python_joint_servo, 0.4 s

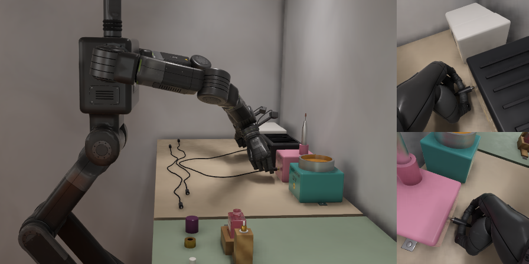R joints 80 -1 -115 63 -118 85 -7, 556 -33 23, 39 14 -91, 1 -99 -15, 2, tips 18 34 106, 19 57 108, 6 45 64, -10 43 56, -22 42 51. L joints 83 32 -119 85 -130 84 -10, 541 295 25, 40 3 -92, 7 -100 0, 1, tips 18 -34 106, 19 -57 108, 6 -45 63, -10 -43 56, -22 -42 51. Torso joints 332. Base. Camera 248 -1657 484, 3 98 -19, 100 -3 1
right.servo_j([1.403, -0.024, -2.001, 1.091, -2.055, 1.485, -0.129])
right.gripper.move(0.002)
right.move_thumb(0.018, 0.034, 0.106)
right.move_index(0.019, 0.057, 0.108)
right.move_middle(0.006, 0.045, 0.064)
right.move_ring(-0.010, 0.043, 0.056)
right.move_little(-0.022, 0.042, 0.051)
left.servo_j([1.455, 0.553, -2.077, 1.477, -2.264, 1.471, -0.166])
left.gripper.move(0.001)
left.move_thumb(0.018, -0.034, 0.106)
left.move_index(0.019, -0.057, 0.108)
left.move_middle(0.006, -0.045, 0.063)
left.move_ring(-0.010, -0.043, 0.056)
left.move_little(-0.022, -0.042, 0.051)
torso.move(0.332)
base.move(0.000, 0.000, 0.000)

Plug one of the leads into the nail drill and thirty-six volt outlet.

right.servo_j([1.391, -0.041, -1.979, 1.029, -2.067, 1.481, -0.173])
right.gripper.move(0.001)
right.move_thumb(0.022, 0.058, 0.091)
right.move_index(0.024, 0.036, 0.092)
right.move_middle(0.006, 0.045, 0.065)
right.move_ring(-0.011, 0.042, 0.056)
right.move_little(-0.021, 0.042, 0.051)
left.servo_j([1.454, 0.538, -2.070, 1.432, -2.255, 1.456, -0.194])
left.gripper.move(0.000)
left.move_thumb(0.022, -0.058, 0.092)
left.move_index(0.024, -0.035, 0.092)
left.move_middle(0.006, -0.044, 0.063)
left.move_ring(-0.010, -0.043, 0.057)
left.move_little(-0.021, -0.041, 0.052)
